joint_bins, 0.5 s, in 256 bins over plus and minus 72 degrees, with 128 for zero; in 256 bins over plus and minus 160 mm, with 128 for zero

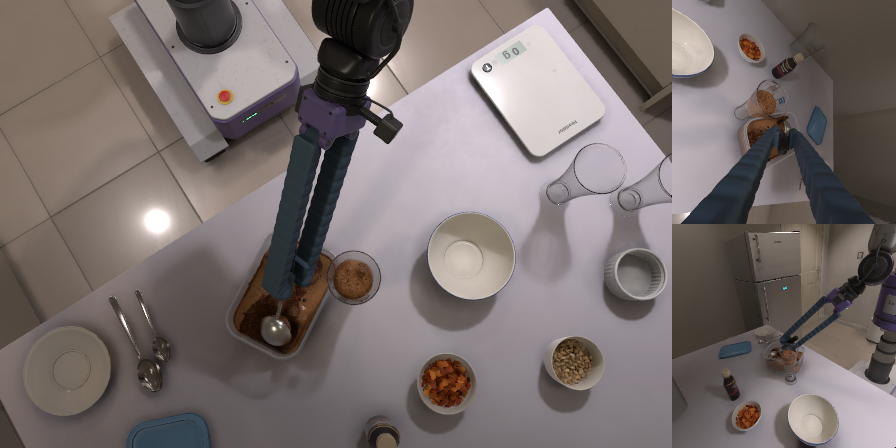R joints -5 53 111 -105 38 92, 845 -181 139, 41 -57 -71, 5 -77 64, 20. Torso joints 270. Camera 945 -158 985, -15 9 -98, 55 84 0

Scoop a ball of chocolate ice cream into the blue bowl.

130 128 126 129 124 124 0 128
